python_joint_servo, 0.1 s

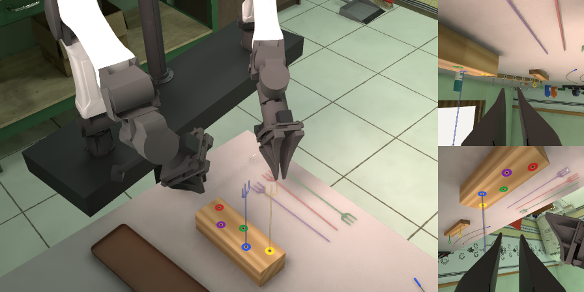R joints -19 6 102 51 51 -39, 419 -331 186, 48 51 -72, -53 82 23, 22. L joints 48 41 84 -1 97 15, 474 -144 99, 64 -53 -55, 55 82 -15, 15. Camera 892 -798 874, -50 55 -67, 76 65 -3
right.servo_j([-0.331, 0.104, 1.773, 0.886, 0.882, -0.682])
right.gripper.move(0.022)
left.servo_j([0.835, 0.708, 1.469, -0.016, 1.691, 0.257])
left.gripper.move(0.015)

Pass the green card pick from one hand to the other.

right.servo_j([-0.328, 0.099, 1.778, 0.879, 0.882, -0.675])
left.servo_j([0.822, 0.708, 1.425, 0.139, 1.723, 0.305])
